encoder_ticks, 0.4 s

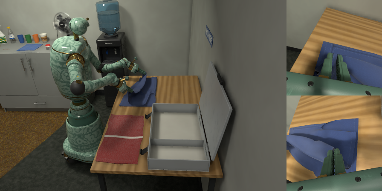R joints 39 85 -50 136 -151 47 -124, 456 -293 128, 67 28 -69, 10 -95 -29, 4. L joints 31 9 -31 102 16 -70 44, 618 84 83, 85 -20 -50, -22 -97 0, 11. Torso joints 289. Base. Camera 358 -1822 997, 11 85 -52, 99 -15 -5
2491,3020,1477,3593,330,2580,635,4,2402,2155,1691,3210,2236,1256,2550,11,289,0,0,2048

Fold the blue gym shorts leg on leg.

2409,3041,1438,3574,202,2415,778,6,2357,2176,1679,3204,2123,1402,2561,5,289,0,0,2048
